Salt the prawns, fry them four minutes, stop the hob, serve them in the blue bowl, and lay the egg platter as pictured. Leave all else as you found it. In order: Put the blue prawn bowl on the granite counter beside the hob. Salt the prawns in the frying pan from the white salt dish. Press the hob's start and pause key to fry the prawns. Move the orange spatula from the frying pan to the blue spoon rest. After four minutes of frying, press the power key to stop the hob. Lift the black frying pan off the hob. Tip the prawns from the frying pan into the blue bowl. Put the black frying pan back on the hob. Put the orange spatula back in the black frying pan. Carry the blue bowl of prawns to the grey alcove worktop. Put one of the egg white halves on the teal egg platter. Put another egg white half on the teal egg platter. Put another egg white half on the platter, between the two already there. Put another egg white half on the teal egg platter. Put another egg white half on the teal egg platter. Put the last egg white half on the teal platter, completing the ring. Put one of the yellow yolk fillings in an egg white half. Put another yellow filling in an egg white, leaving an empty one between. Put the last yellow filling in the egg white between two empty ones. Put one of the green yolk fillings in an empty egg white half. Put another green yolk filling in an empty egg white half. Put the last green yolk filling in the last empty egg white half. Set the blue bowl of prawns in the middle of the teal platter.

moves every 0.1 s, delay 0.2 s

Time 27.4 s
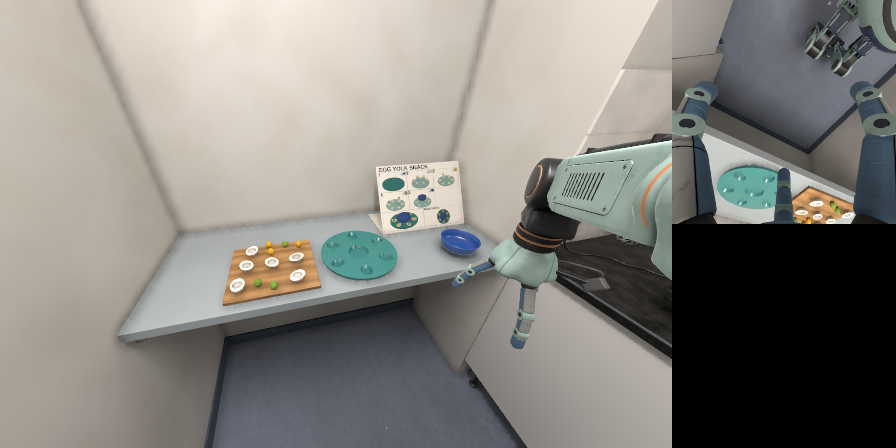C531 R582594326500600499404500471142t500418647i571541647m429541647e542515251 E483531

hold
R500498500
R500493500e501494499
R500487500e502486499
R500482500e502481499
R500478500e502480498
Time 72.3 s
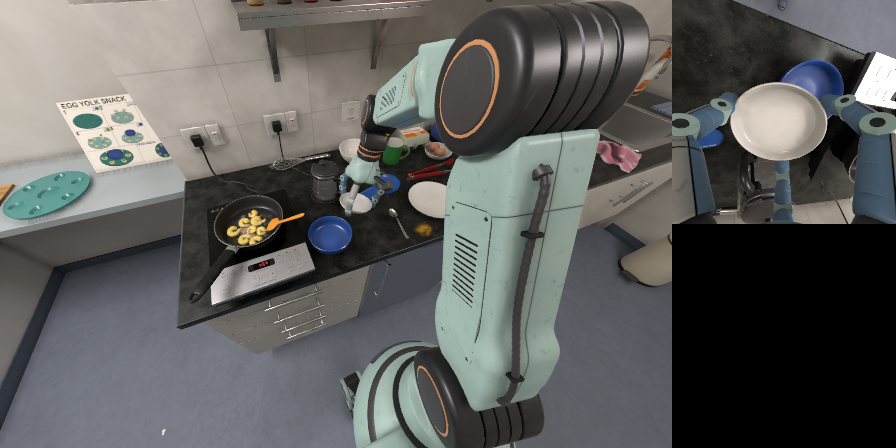C552 R516624367484598486402483489091t500441647i545523646m455523646e537520301 E480552

R528532502507492493500
R517540501504496495500
R507545500
R502542500
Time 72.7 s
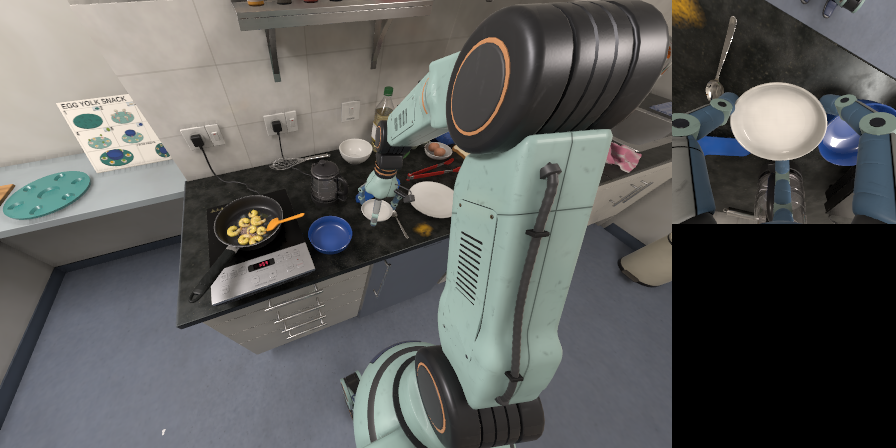C551 R533637369498600499404498473091t500441647i545523646m455523646e540520302 E480552

R501533499
R500523499
R500515499t500510500i491493499m509493499
R500507499t500503500i497498500m503498500
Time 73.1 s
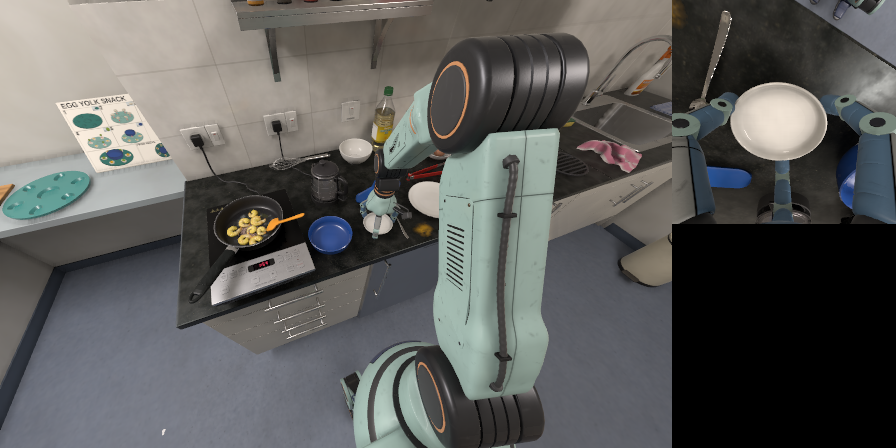C552 R535654369500600500404500473091t500441647i545523646m455523646e539527311 E480552

R500502499t500499500i501501500m499501500
Rt500497500i503502500m497502500
Rt500495500i504502500m496502500
Rt500491500i511507500m490507500
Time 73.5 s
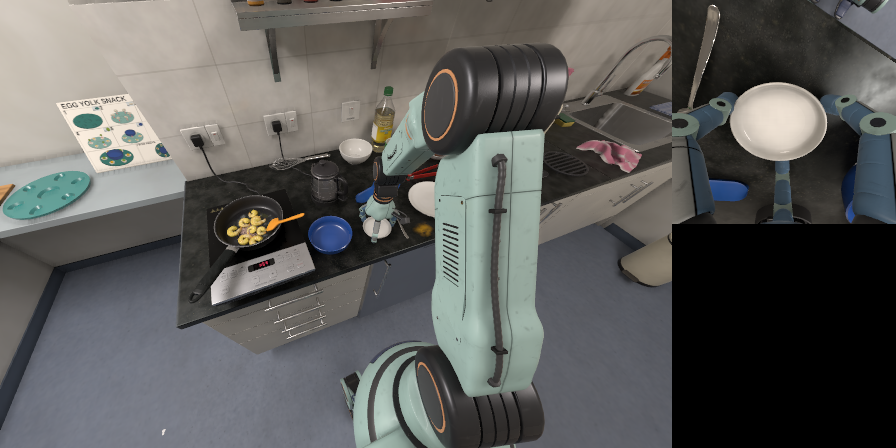C551 R535658369500600500404500473094t500439647i546524647m454524646e539528314 E480552

Rt500496500i509507500m492506500
Rt500502500i505505500m495505500
Rm499502500
hold
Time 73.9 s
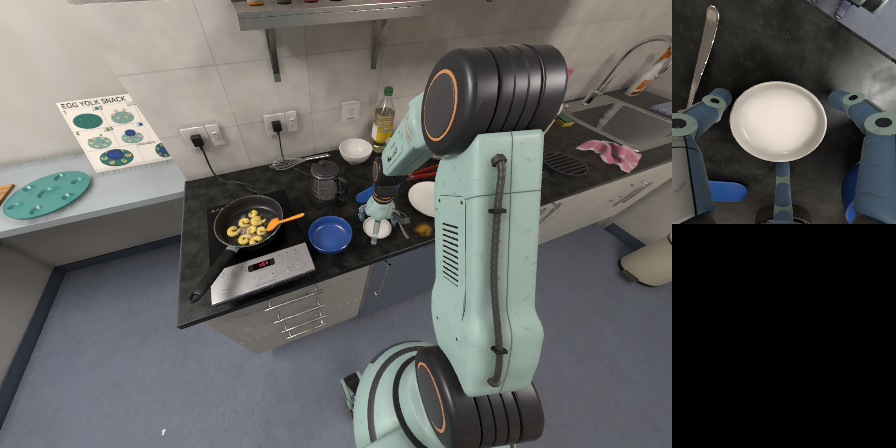C551 R535658369500600500404500473112t500431647i555530647m445530647e539528314 E480552

hold
hold
hold
R500482500
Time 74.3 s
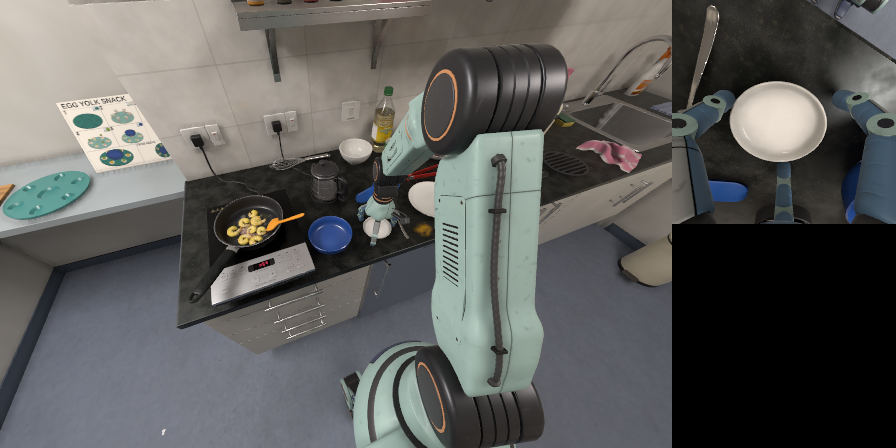C551 R535658369500600500404500473112t500436647i555531647m444532647e539528314 E480552

R499464499t500506500i495498500m505497500
R491458492500501500500t500502500i498500500m502499500
R481462483500503500500t500506501i492496501m508496501
R470476473499505500500t500508500i496498500m504498500
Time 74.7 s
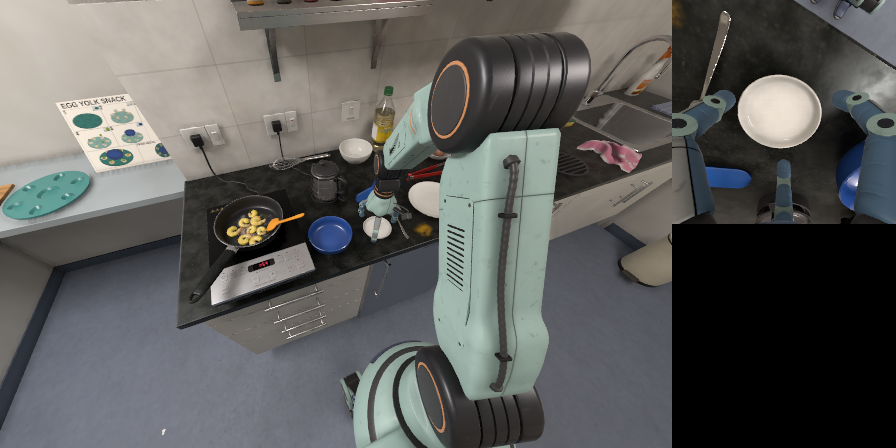C552 R534650369500600500404500473110t500437647i554531647m445531647e539525309 E480552

R463490467499507500500m504498500
R460496464499508500500t500500499i497498499m503498499
R459497463500508501500t500499500
R459498463500507501500t500501500m502499500
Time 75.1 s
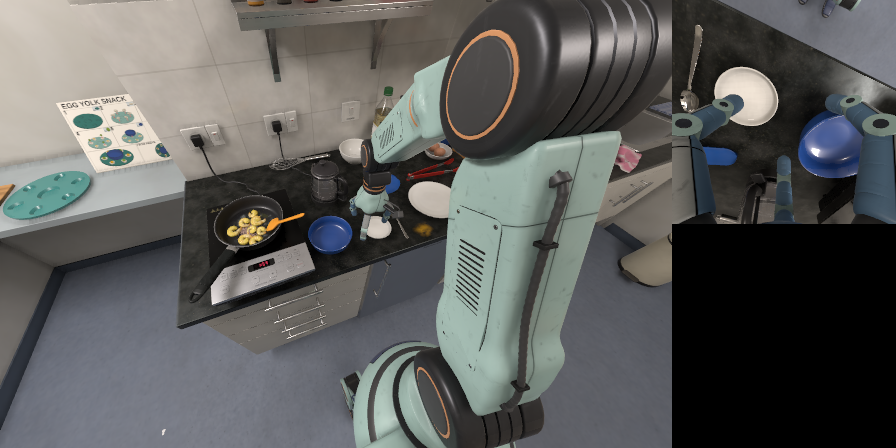C551 R523639358501600500402501480095t500446647i549528647m451528647e536517296 E480552

R459498463499507501500t500501500i497498500m503498500
R459497463499508501500t500506500i490494500m510494500
R459497464499508501500t500501500i497498500m503498500
R459497463499507501500i502501500m497502500
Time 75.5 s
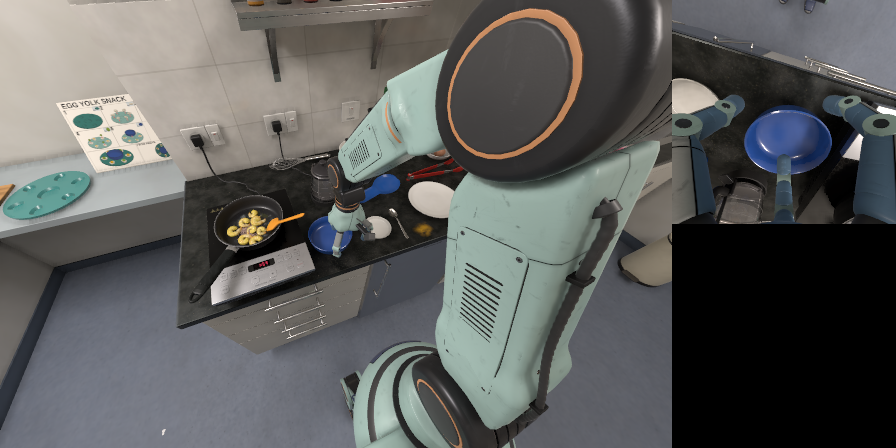C551 R505638342501600501400501491091t500446647i546527646m454526646e531514287 E480552

R458497463499507501500i505503500
R459498463499508501500
R460498463499508501500m499501500
R465498468499506501500
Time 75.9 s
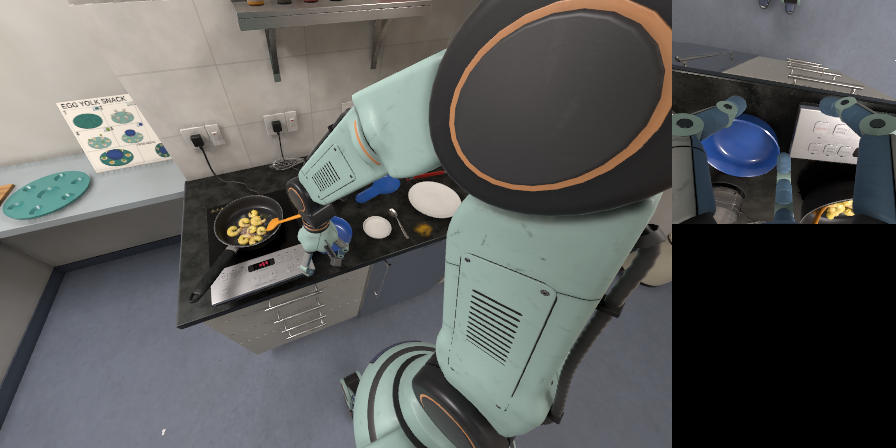C551 R487636326501600501400501503087t500447647i544525646m455526647e528512280 E480552

R473499476499504501500
R485500487499503501500
R495500496
R500500500499500501500
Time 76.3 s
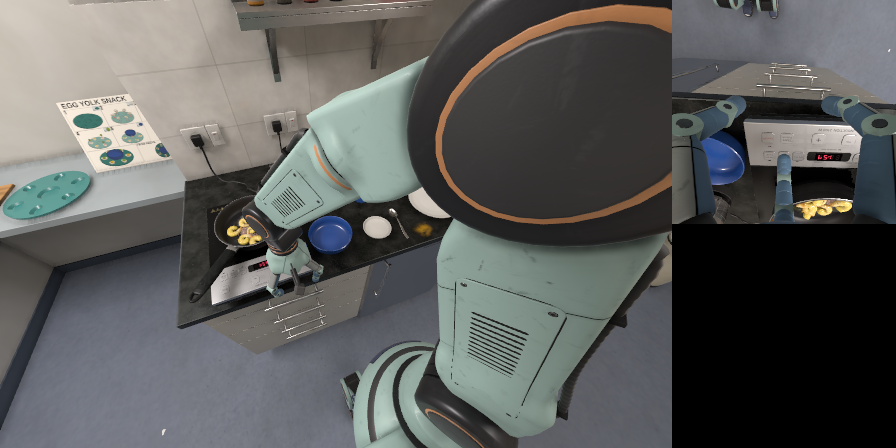C551 R472635313501600501401501512089t500447647i545526646m454527646e523512277 E480552

hold
hold
R502509502
R505517504
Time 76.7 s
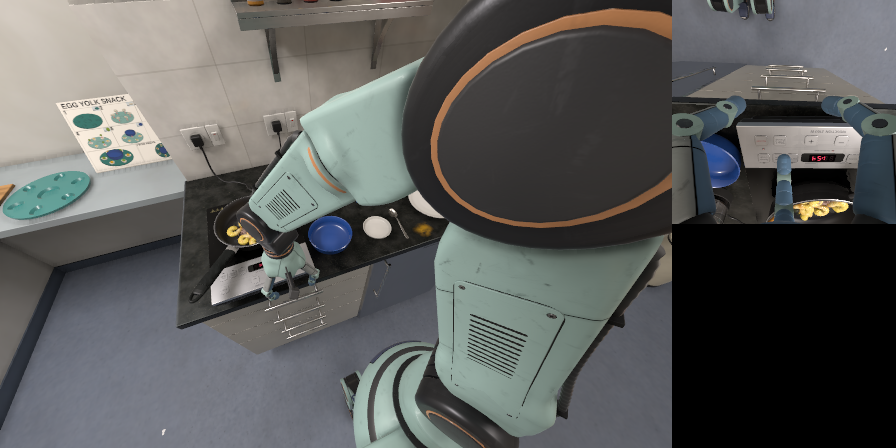C551 R471635312500600500401500513090t500447647i545526646m454527646e523512277 E480552

R505516504
R504512502500501500500
R501509500
R500507500
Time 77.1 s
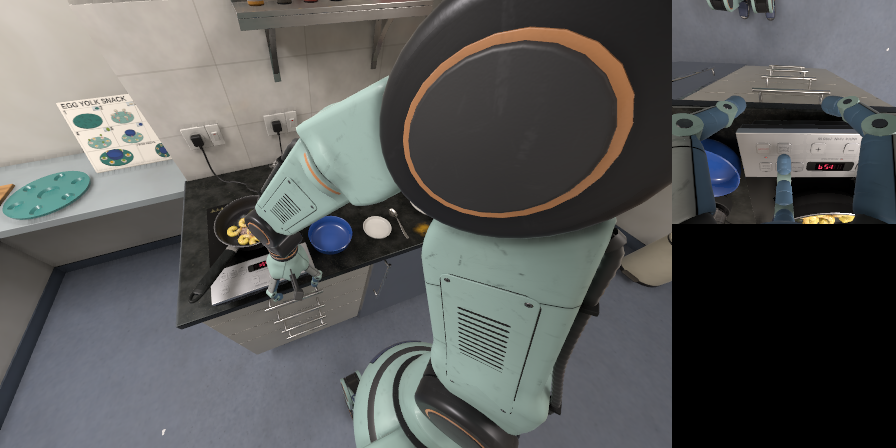C551 R473640313500600500401500513090t500447647i545526646m454527646e520514279 E480552

R500504500
R500502500
R500492500
R500482500
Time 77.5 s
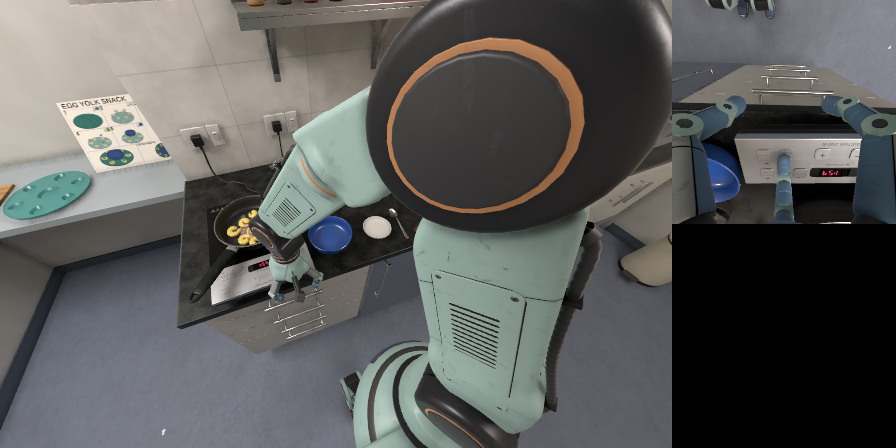C551 R473643313500600501401499514089t500447647i545526646m454526646e519514280 E480552

R500479500
R500481500
R500489500
hold
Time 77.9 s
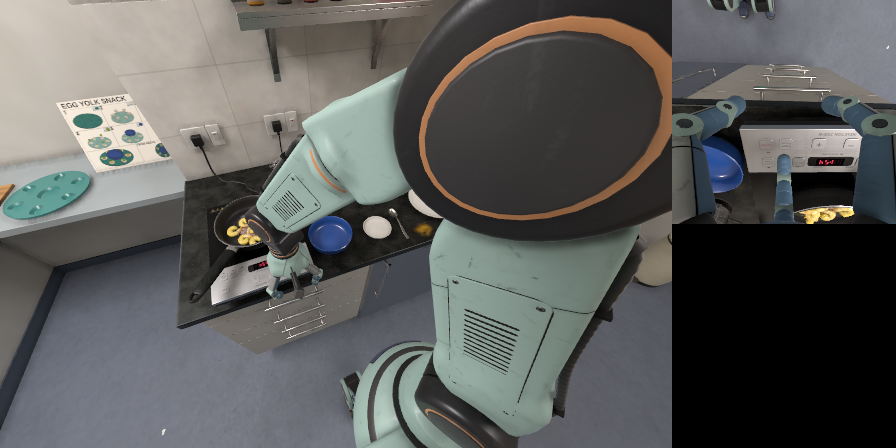C551 R473637313500600500401500514090t500447647i545526646m454527646e523513278 E480552

hold
R500482500499502502500t500506500i495497500m505497500
R501462500499505504500t500512500i489494500m511494500
R502452500499506505500t500512500m510494500
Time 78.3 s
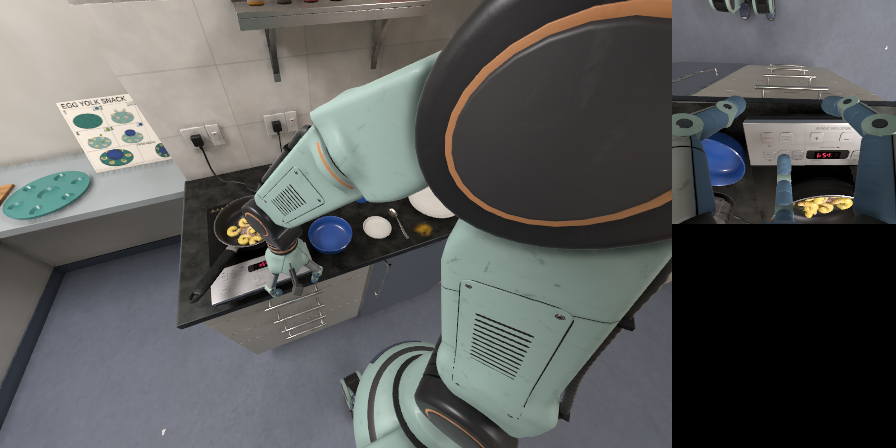C551 R473634313500600500401500514090t500447647i545526646m454527646e524512276 E480552

R501449501498507505500t500512500i490494500m510494500
R499450508497508506500t500512500i490494500m510494500
R498454514497509507500t500512500i490494500m510494500
R499469516497510508500t500512500i490494500m510494500
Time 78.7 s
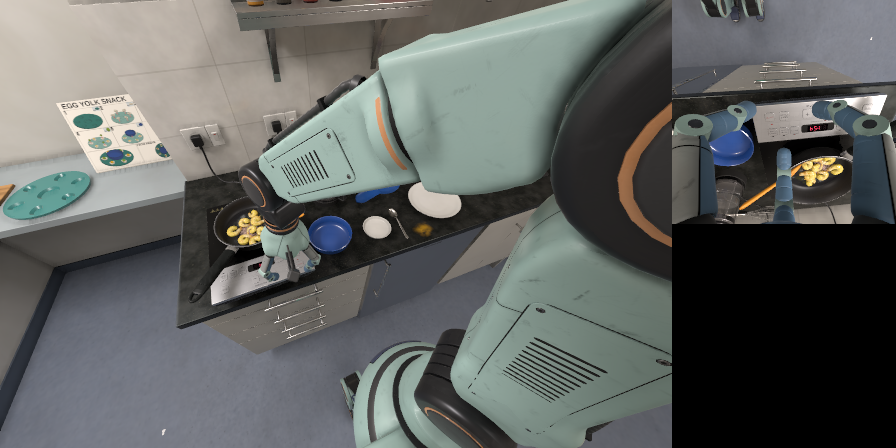C551 R473618313494600499402494521068t500459647i536521646m463521647e536508268 E480552

R499484515497512509500t500506500i496498500m506497500
R499491516497514510500t500504500i496498500m504497500
R499493516496514511500t500502499i498499499m502499499
R499495517496514511500t500506498i493496498m507496498
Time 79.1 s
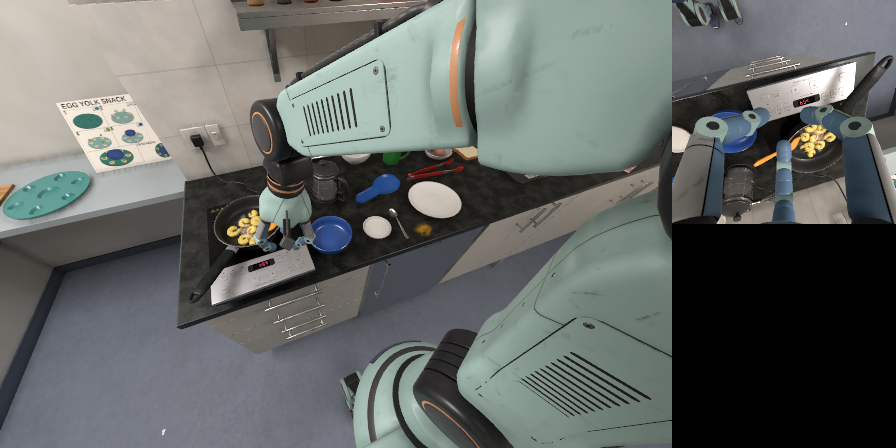C551 R472601319480598496409483538038t500474647i524514647m476514647e541507264 E480552

R499497519497514511500t500502499i498499499m502499499
R498499520497514512500t500504499i495497498m505497498
R498500520497515512500t500497501i501500501m499501501
R498500520497515511500
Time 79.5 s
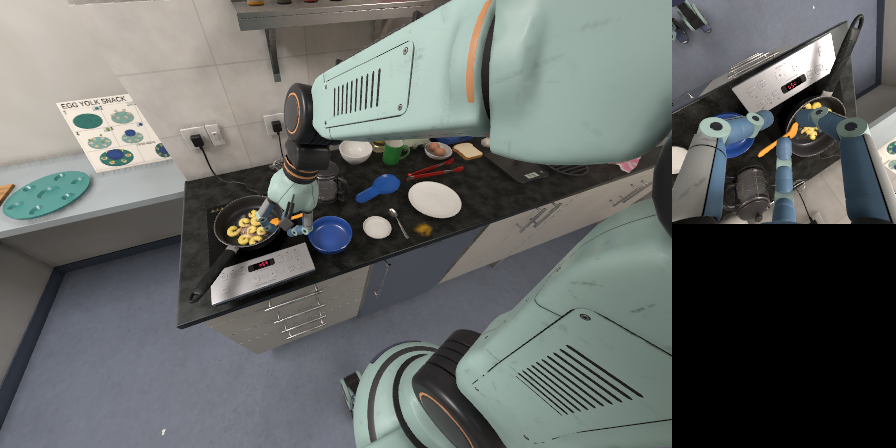C551 R471598327463593497423472558028t500479645i520512645m480511645e542507264 E480552

R499501520497514511500i502501502
R499502518497514511500
R499502516497514511500
R499502515497514511500
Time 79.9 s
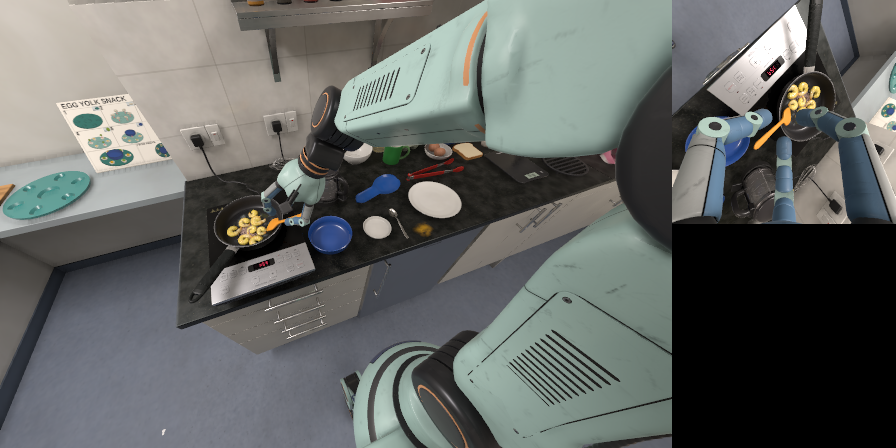C551 R470598336447585502444463574031t500476646i521512646m480512646e541507266 E480552

R498503514497514512500
R498507516497514511500
R498512518497513511500
R498517512497513511500
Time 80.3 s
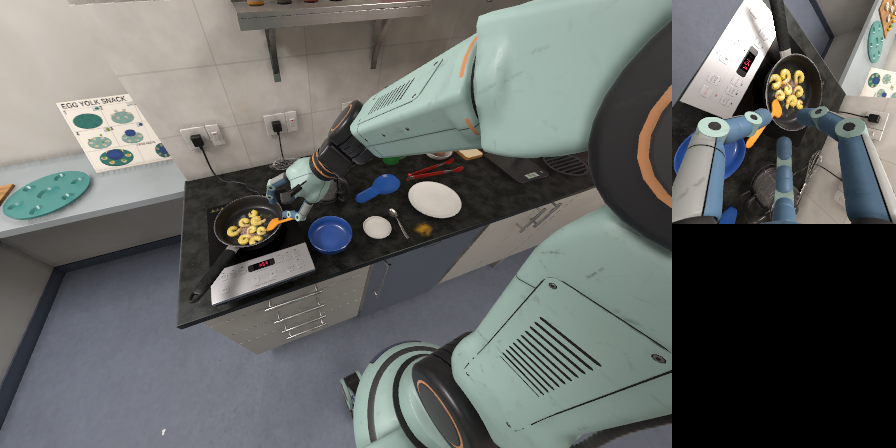C551 R468599343435575511468460586032t500476646i521512647m480512646e541508268 E480552

R499519504497512510500
R501513500498508505500
hold
hold
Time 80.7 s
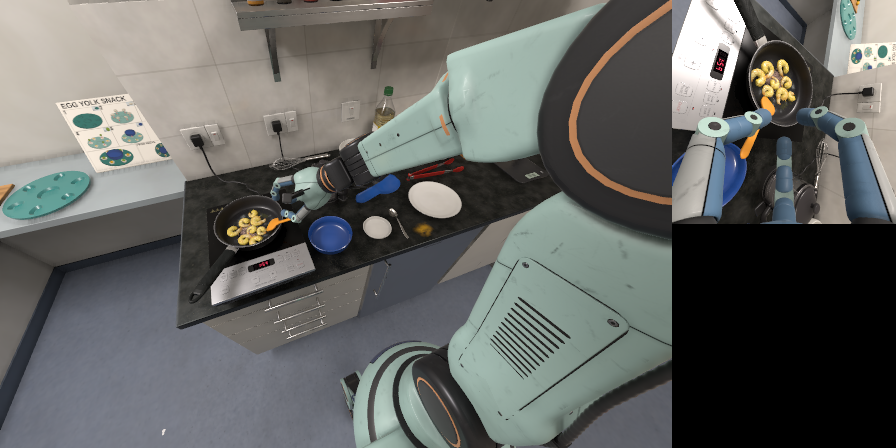C552 R467605348427565521492462592032t500476646i521512647m480512646e539509273 E480552

hold
R506513502500505501500
R512526503500510501500
R511529502500507500500
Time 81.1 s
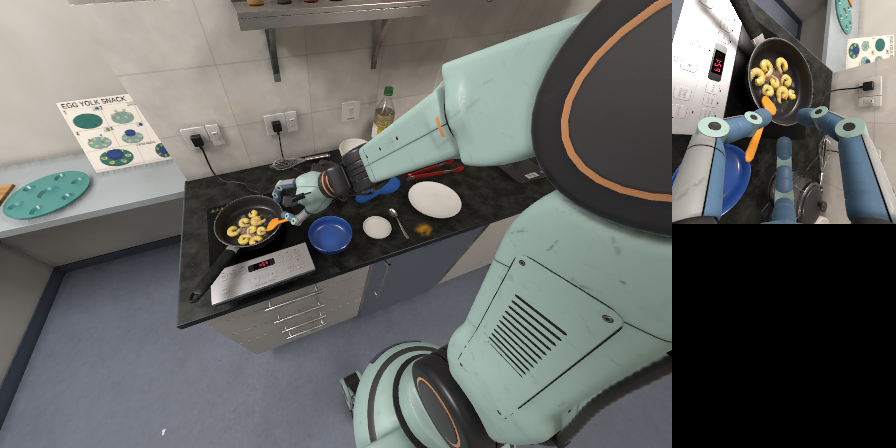C551 R468606348427565522495462592032t500476646i521512647m480512646e539509274 E480552

R507524500
R504514500500501499500
hold
R500501499
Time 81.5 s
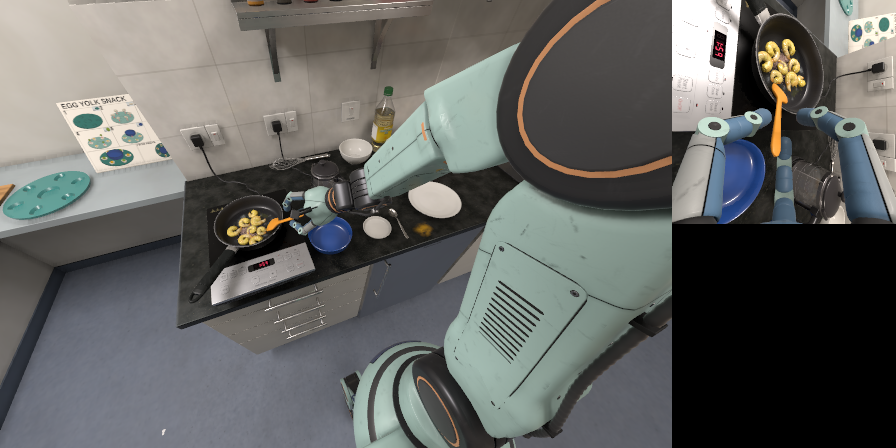C551 R472617349429564529504462592032t500476646i521512647m480512646e537510279 E480552

Rt500505500i494497500m504497500
Rt500511500i489494500m510494500
Rt500512500i489494499
Rt500502500i497498499m502499500
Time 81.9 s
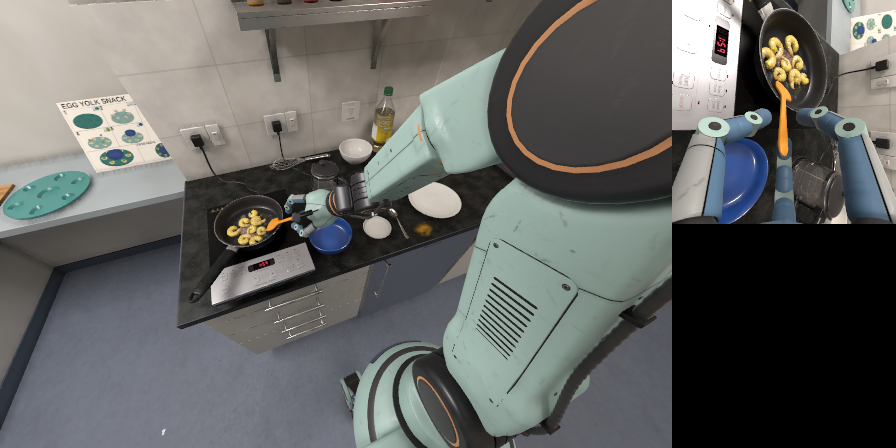C551 R472619349430565530504462592030t500477646i520511647m480512646e536511280 E480552

Rt500504498i493496497m506496497
Rt500501499i498499499m502499499
Rt500506498i494496497m506496497
Rt500507498i494496497m507496497
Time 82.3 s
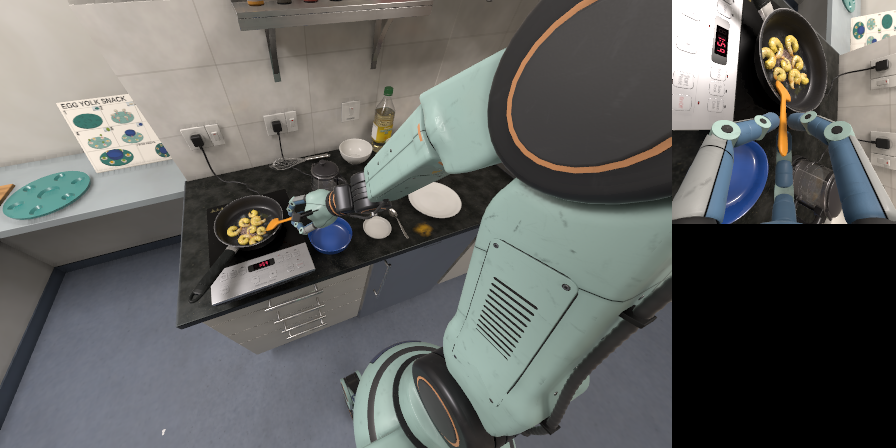C551 R472619349430565530504462592011t500486646i511506646m488507646e537511280 E480552

Rt500503499i497498499m504498498
Rt500503499i497498499m505497498
Rt500504498i495497497m506496497
Rt500505498i494497497
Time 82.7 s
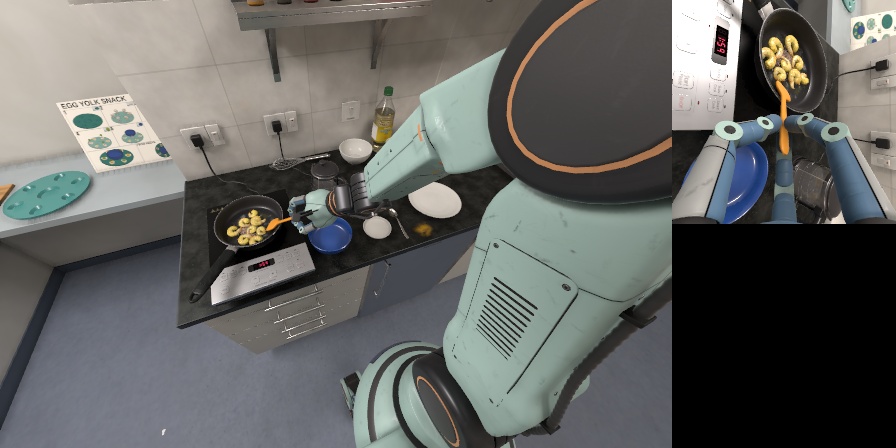C551 R472619349430565530504462592005t500489646i508504645m490506645e537511280 E480552

Ri494497496
Rm506496496
Rt500505497m506495496
hold
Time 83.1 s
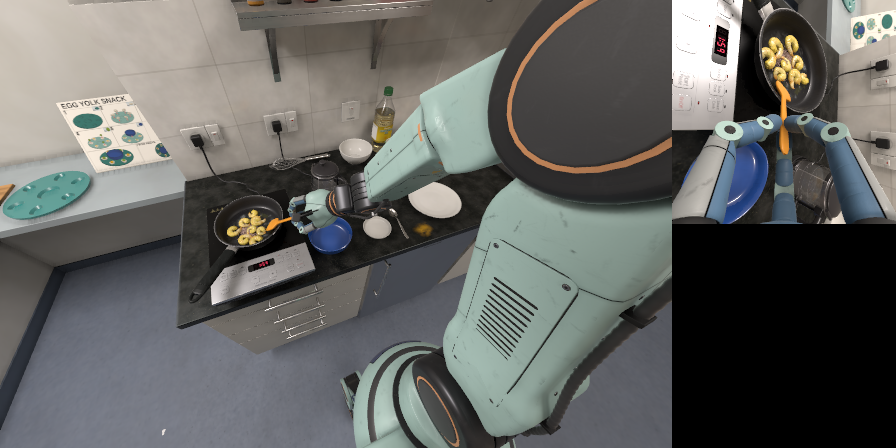C551 R472619349430565530504462592004t500489646i507504645m491506645e537511280 E480552

hold
hold
Rt500506498i494497497
Rm507496496
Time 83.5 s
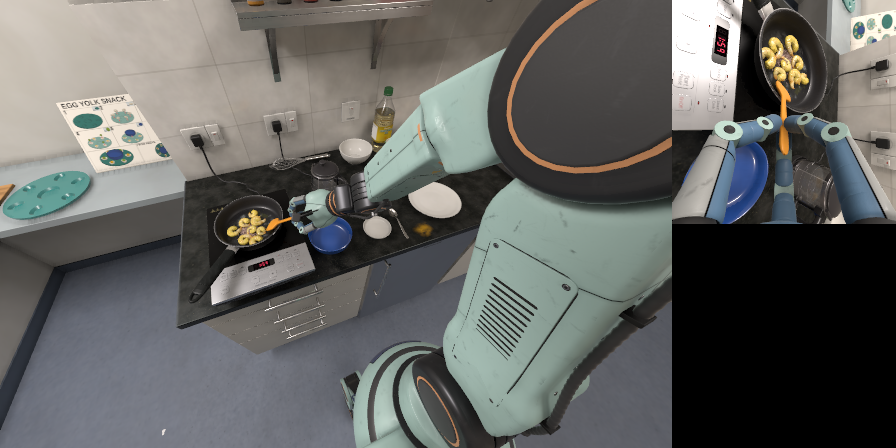C551 R472619349430565530504462592004t500489645i507504644m491505645e537511280 E480552

Rt500506497
R497494501t500506497i493496496m508495496
R490480503i492496496
R488466505t500506497
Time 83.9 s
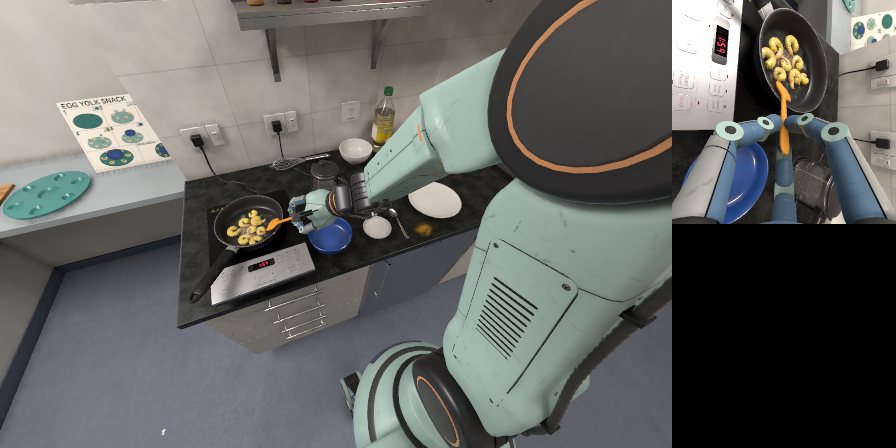C551 R472619349430565530504462592004t500489646i508505645m491506645e536511280 E480552

R495454503i491495495m508494495
R508454503500501501500
R528469507500504501500
R543486512500507500500t500507496i491495494m509494494
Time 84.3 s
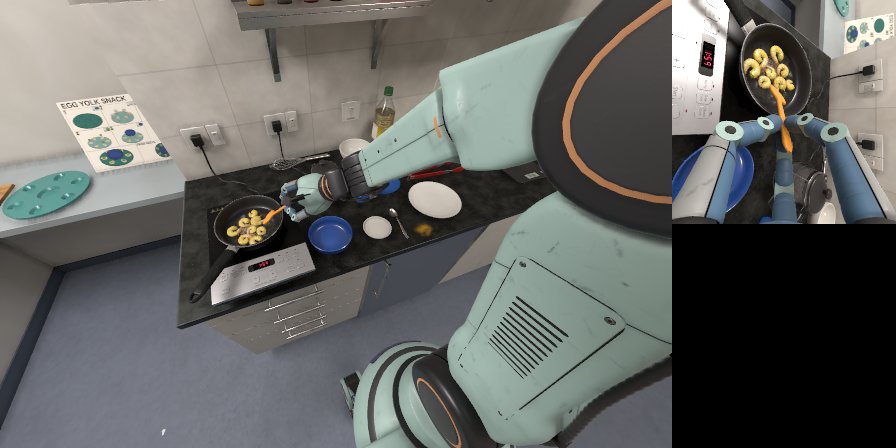C552 R469605351430565530504462592004t500489645i508504645m491506645e540508271 E480552

R549499514500507500500
R551506514500508500500
R551508515500508500500m508494495
R552508517500508499500
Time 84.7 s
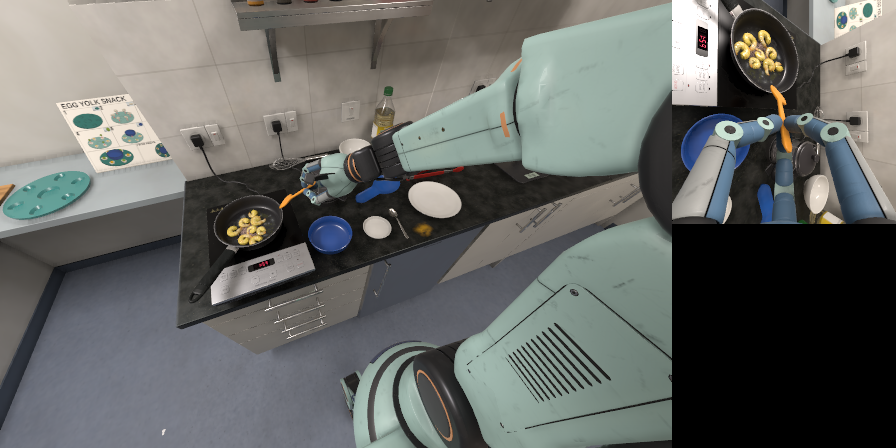C551 R485597355432564535512462592004t500489645i507504645m491505645e543507264 E480552

R551510519500509499500
R549512523500509499500
R546513527500508500500
R544515531501507500500
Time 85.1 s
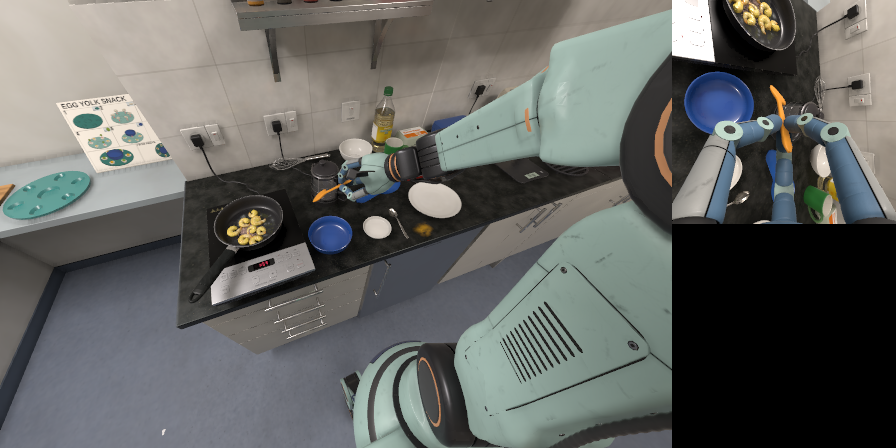C551 R508600362437564543523462590004t500489645i507504645m491505645e544507266 E480552

R541517534501507499500
R538517537500507499500
R535517538500507500500
R534518539501507500500
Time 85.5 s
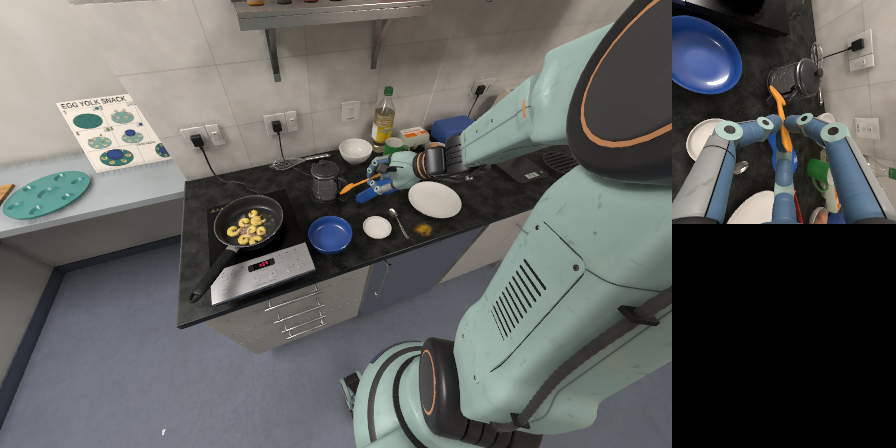C551 R525605374441564549531462587004t500489645i507504645m491505645e548510280 E480552

R533518539501507499500
R533518539500507499500
R533518539500507500500
R532518537501507500500
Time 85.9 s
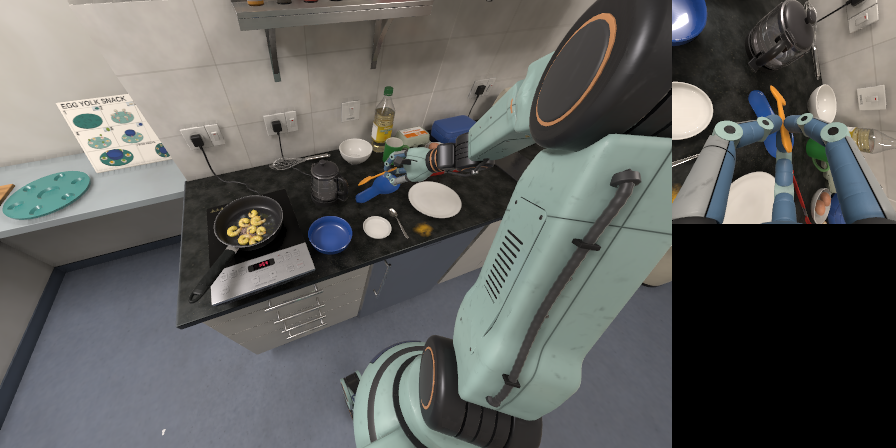C552 R541613390446564554539462584004t500489645i507504645m491505645e554517296 E480552

R526514531501506500500
R518510522501504500500
R508505510
R502502503
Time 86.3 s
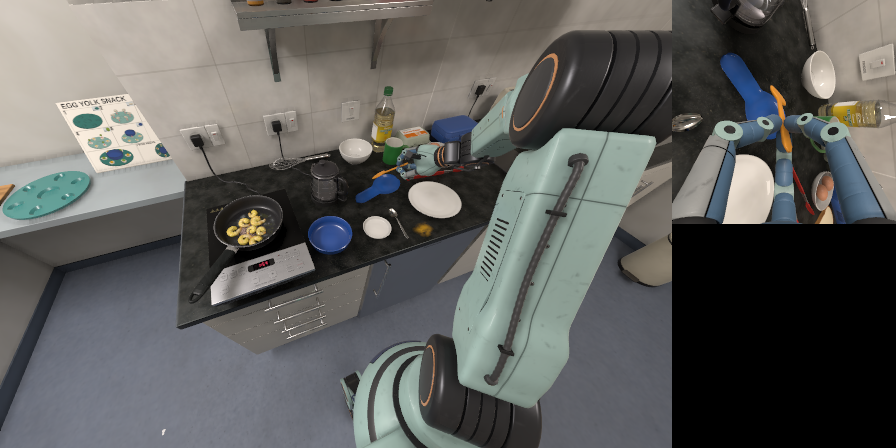C552 R556621408452565559548463580004t500489645i507504645m491505645e561526309 E480552

hold
R500500500
R502503499500501500500
R508511498
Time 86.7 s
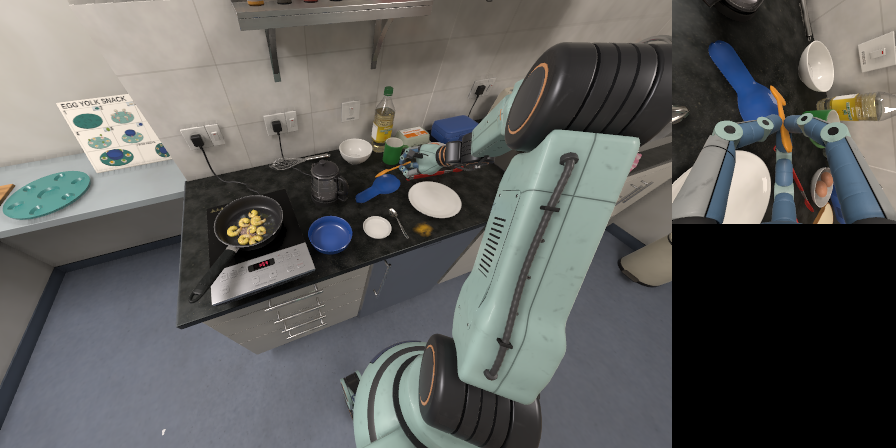C551 R559622411453564560549462579004t500489645i507504645m491505645e562527311 E480552

R512519496
R514522494
R514522491
R513522487
